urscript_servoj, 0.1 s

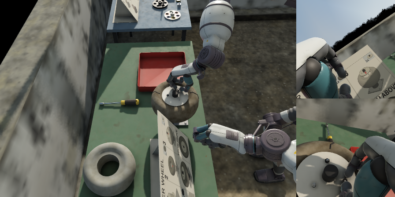R joints 129 30 -114 110 55 -77 122, 748 -31 173, 6 14 -99, 87 -50 -2, 2, tips 24 42 134, 27 74 136, 9 54 82. L joints 131 81 -119 131 3 -37 88, 690 297 257, 55 -13 -83, -81 19 -56, 6, tips 24 -39 133, 26 -77 136, 9 -55 93. Torso joints 421. Base. Camera 840 686 1043, 5 -60 -80, -100 -3 -4
servoj([2.2600, 0.5156, -1.9979, 1.9184, 0.9627, -1.3401, 2.1328]) # right
rq_move(251) # right
set_thumb([0.024, 0.042, 0.134]) # right
set_index([0.027, 0.074, 0.136]) # right
set_middle([0.009, 0.054, 0.082]) # right
servoj([2.2854, 1.4084, -2.0763, 2.2905, 0.0572, -0.6430, 1.5396]) # left
rq_move(242) # left
set_thumb([0.024, -0.039, 0.133]) # left
set_index([0.026, -0.077, 0.136]) # left
set_middle([0.009, -0.055, 0.093]) # left
set_torso([0.421])
set_base([0.000, 0.000, 0.0000])

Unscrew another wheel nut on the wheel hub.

servoj([2.2122, 0.3947, -1.9482, 1.8088, 1.1105, -1.6326, 2.4849]) # right
rq_move(252) # right
set_middle([0.009, 0.054, 0.090]) # right
servoj([2.2777, 1.4061, -2.0781, 2.2881, 0.0450, -0.6420, 1.5499]) # left
rq_move(243) # left
set_middle([0.009, -0.054, 0.092]) # left
set_torso([0.424])
set_base([0.000, 0.000, -0.0001])
